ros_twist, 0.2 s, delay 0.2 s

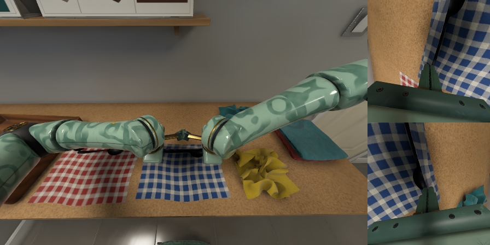R 446 -81 869, 43 1 -90, 90 -1 43, 2. L 450 88 869, 44 0 -90, -90 1 -44, 2. Base. Head 0 46. Camera 195 0 1264, 70 0 -72, 0 -100 0

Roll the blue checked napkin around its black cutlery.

right_twist: {linear: {x: -0.049, y: 0.001, z: -0.026}, angular: {x: 0.02, y: -0.14, z: 0.00}}
right_gripper: {position: 0.003}
left_twist: {linear: {x: -0.046, y: 0.002, z: -0.025}, angular: {x: 0.00, y: -0.19, z: 0.00}}
left_gripper: {position: 0.003}
cmd_vel: {linear: {x: 0.000, y: 0.000}, angular: {z: 0.00}}
head: {pan: 0.00, tilt: 0.00}
